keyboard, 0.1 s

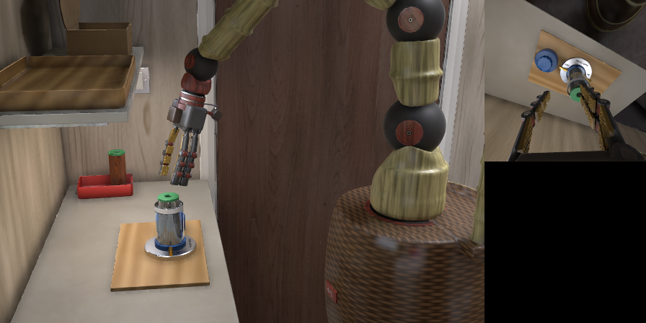R -173 479 1374, -27 95 -14, 58 4 -82, 68. Base. Camera 676, 0 31 95, 100 0 0

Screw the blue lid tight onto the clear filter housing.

> a3 w11 i1 q4 l1
